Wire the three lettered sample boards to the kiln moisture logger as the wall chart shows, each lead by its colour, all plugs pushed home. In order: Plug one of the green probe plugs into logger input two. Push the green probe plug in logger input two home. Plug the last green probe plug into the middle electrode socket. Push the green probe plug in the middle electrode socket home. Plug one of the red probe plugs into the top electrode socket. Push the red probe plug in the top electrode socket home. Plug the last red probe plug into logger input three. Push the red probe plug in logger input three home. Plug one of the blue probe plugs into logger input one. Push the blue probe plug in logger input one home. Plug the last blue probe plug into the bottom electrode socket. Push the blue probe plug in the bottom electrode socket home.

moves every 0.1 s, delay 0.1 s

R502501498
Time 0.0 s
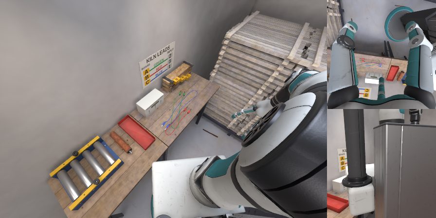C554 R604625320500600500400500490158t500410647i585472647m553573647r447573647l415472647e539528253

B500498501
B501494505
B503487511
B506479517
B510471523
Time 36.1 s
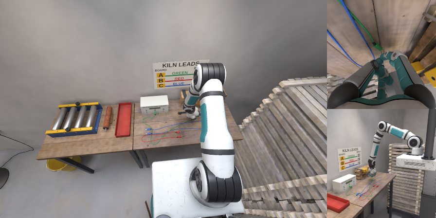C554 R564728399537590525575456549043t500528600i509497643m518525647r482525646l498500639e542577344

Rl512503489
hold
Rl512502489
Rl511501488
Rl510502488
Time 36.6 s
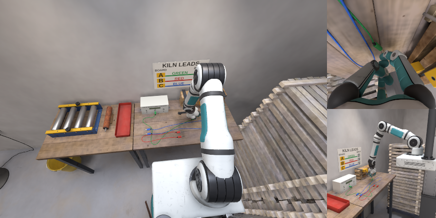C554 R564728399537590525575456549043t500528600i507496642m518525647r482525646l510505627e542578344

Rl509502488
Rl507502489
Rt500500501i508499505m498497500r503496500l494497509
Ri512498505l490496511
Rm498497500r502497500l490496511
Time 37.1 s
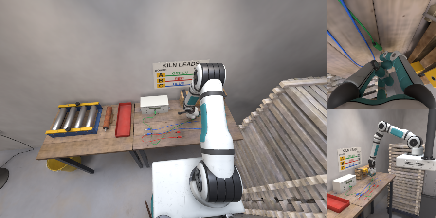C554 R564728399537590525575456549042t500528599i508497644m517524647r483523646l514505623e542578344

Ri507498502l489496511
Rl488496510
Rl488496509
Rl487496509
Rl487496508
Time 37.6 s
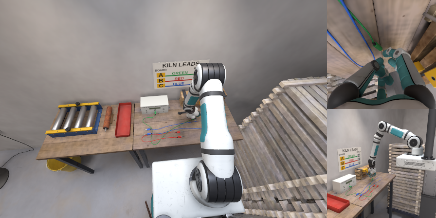C554 R564728399537590525575456549038t500528600i517495647m516522646r484522646l496499639e542578344

Rl488496506
hold
Rl496499502
hold
hold
R500506499
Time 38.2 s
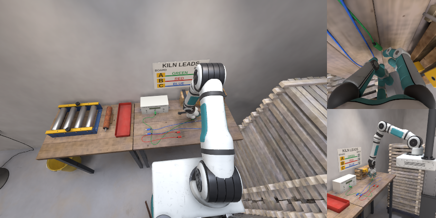C554 R564728399537590525575456549038t500528600i517494647m516521646r484522646l483494647e542578344

R499513500
R498517500
R499517500500500500500
R500514499
R501510499
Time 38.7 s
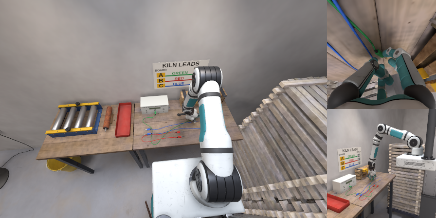C554 R564735399537590524575456549038t500528600i517494647m516521646r484522646l483494647e542584347

R499505497
R497501496
R497501496l499498500
Ri501496501l498496501
Ri501494501l497494501
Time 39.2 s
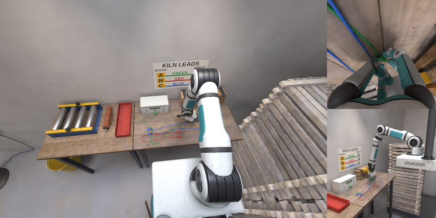C554 R563738399537590524575456549038t500528600i517496646m516521646r484522646l484496646e541586348

Ri502492502l496493502
Ri502492502l496493503
Ri503492502
hold
hold
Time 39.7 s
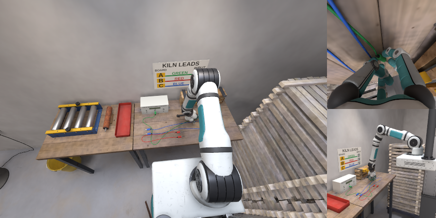C554 R563737399537590525575456549038t500528600i516493646m516521646r484522646l483493646e541586348

hold
hold
Ri494504500l506503500
Ri489506494l511505494
Ri489505494l511504494
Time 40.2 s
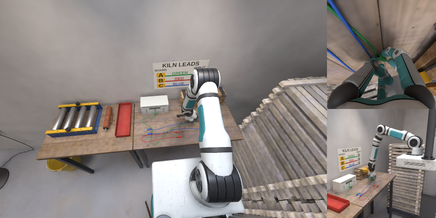C554 R563737399537590525575456549038t500528600i516493647m516521646r484522646l483494647e541586348

Ri494501496l507500496
Ri495498498l506498498
hold
hold
Ri494500498l505499498
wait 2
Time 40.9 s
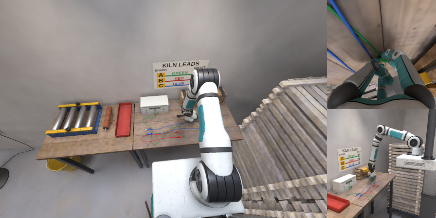C554 R563738398537590524575456549038t500528600i513496645m516521646r484522646l487497645e541586348

R501496499
R501491499
R502485500
R504481500
R505480500
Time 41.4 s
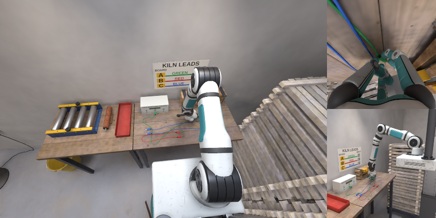C554 R563734398537590524575456549038t500528600i513496646m515521646r484522646l486496646e541583346

R506483500
R504490500
hold
hold
hold
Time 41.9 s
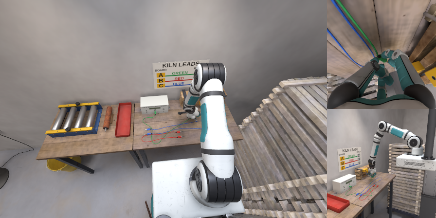C554 R565728399537590524575456549038t500528600i513496646m516521646r484522646l486496646e542577344

hold
Ri487505491m502503500r498503500l513504491
hold
Ri487504492m502503500l513503492
Ri488500493l512500494
hold
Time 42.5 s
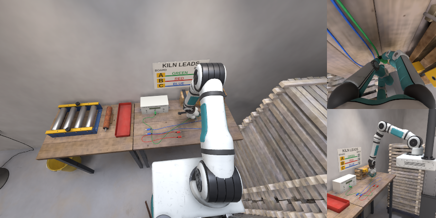C554 R565728399537590524575456549043t500528600i512499645m517524646r482524646l487499644e542577344

Ri488500494
hold
hold
hold
R509499500498494501500
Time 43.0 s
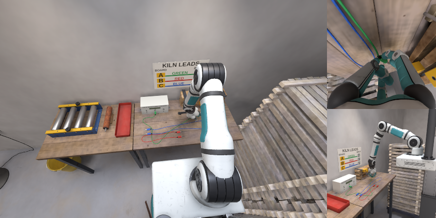C554 R565728399537590524575456549043t500528600i513498645m518525647r482524646l487498645e542577344

R518498502497488502500
R521496503498485503500
R519494503498483503500
R516492502498482502500
R514492502498482502500
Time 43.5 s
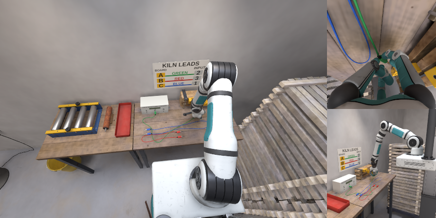C554 R573726401527592528562461568043t500528600i513498645m518525647r482524646l487498645e550575343

R513492502498482502500
R513492502499482501500
R513491501499482501500
R512491501500482501500
R513491501501482502500
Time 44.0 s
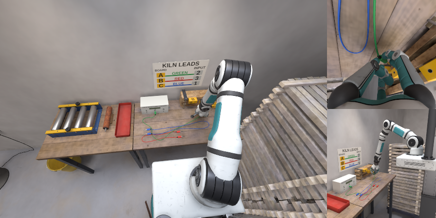C554 R579722402514594533536465586043t500528600i513498645m518525647r482524646l487498645e560572339

R513492501501482502500
R514492502502481501500
R515493503503481500500
R516496505503482499500
R516500506503483499500
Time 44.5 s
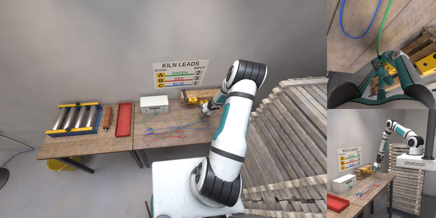C554 R586718404500593538504462592043t500528600i513498645m518525647r482524646l487497645e569570336

R514506508502488499500
R510509508501493499500
R505506504
R502501501
hold
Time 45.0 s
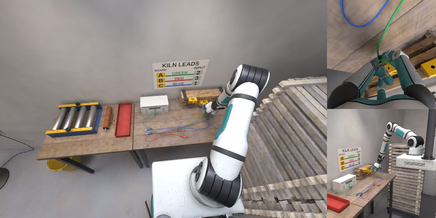C554 R591721408495592539489460591043t500528600i513498645m518525647r482524646l487497645e574575336

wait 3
R499499499
hold
Rm496494500r504494500
hold
Rm496494500
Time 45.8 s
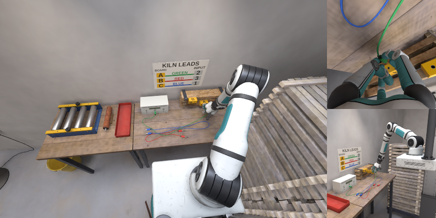C554 R591721408495592539489460591040t500528600i513498645m516522647r484522647l487497645e574575337

Rr502497500
hold
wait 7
R499499499
hold
hold
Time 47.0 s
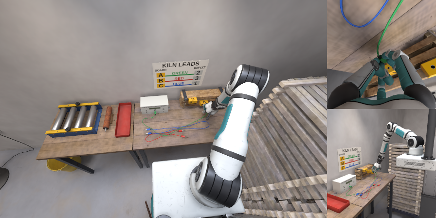C554 R591721408495592539489460591033t500528600i513498645m513518647r487518647l487497645e574575337

hold
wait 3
R503498501501499500500
R507497503501498500500
R508496504501497500500
R507496505
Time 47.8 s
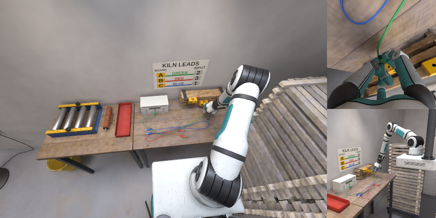C554 R593721409494591540487459591033t500528600i513498645m513518647r487518647l487497645e575576336

R504498507501499500500
R500499509
R498498510
R499498510
R499498509
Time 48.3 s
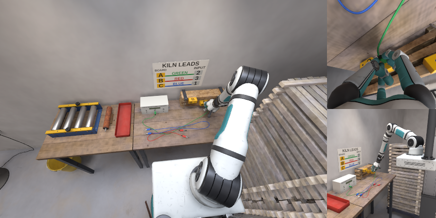C554 R594720414494591541486459590033t500528600i513498645m513518647r487518647l487497645e575578337

R499498508
hold
R499498503
hold
hold
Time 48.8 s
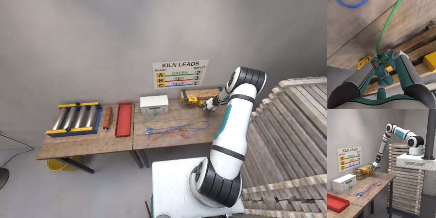C554 R594720417494591541486459590033t500528600i513496646m513518647r487518647l488495645e575579338

hold
Ri505498500l494498500
Ri506498500
Ri507498500l493498500
Ri507498500l493498500
Ri505499501l495499501
Ri502499501
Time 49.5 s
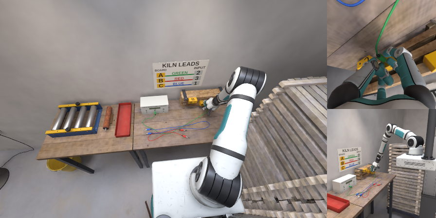C554 R594720417494591541486459590033t500528600i520494645m513518647r487518647l481493645e575579338

R500499499i500500501l499500501
hold
Rl501501501
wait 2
R499500496503500501500
R500501494506501501500
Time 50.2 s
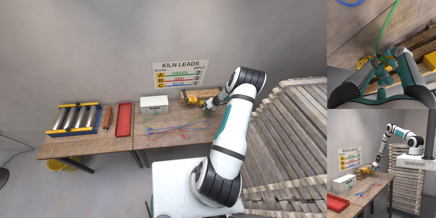C554 R594720417494591541486458590033t500528600i521493647m513518647r487518647l479493647e575579338

R500501492507502501500
R501501492507502501500
R501501492508502501500
R500502492508502501500
R501501494507501500500
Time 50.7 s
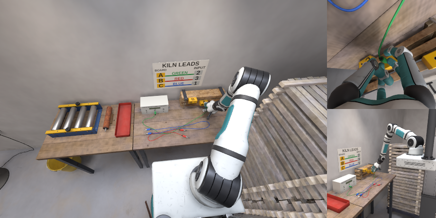C554 R594721414493584553490446584033t500528600i521493647m513518647r486518647l479493647e577578337

hold
hold
Ri498501500l502500500
Ri493502500l507502500
hold
Ri493502500l507502500
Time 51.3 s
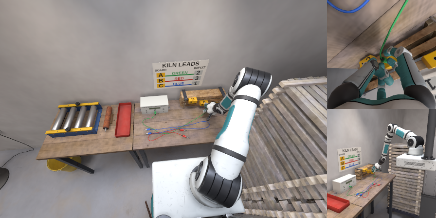C554 R594721413494582557490443581033t500528600i519494647m513518647r487518647l481494647e578579336

Ri493502500l507502500
Ri493502499l507502499
Ri494502499l506502499
hold
Rl504502499
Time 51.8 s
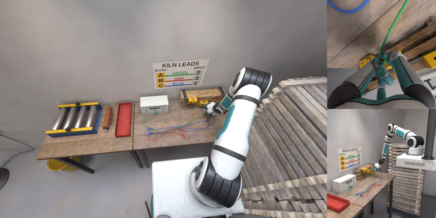C554 R594721413494582557490443581033t500528600i510496647m513518647r487518647l490497647e578579336

Rl506502498
Rl508503497
Ri497501499l509503496
Ri495502498l509503495
Ri492502497l509503494
R499499502i489503495l507502495
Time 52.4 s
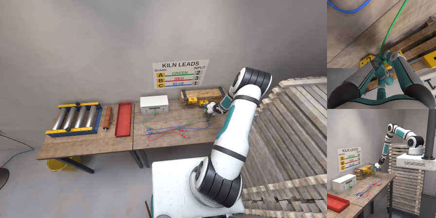C554 R594721413494582557491443581033t500528600i511497648m513518647r487518647l492498648e578578336

R499499505i488503494l505501496
R499498506i487504493
R499497507i487505492l507501495
R499497508i488507492l509503494
R498498509i490510492l512505493
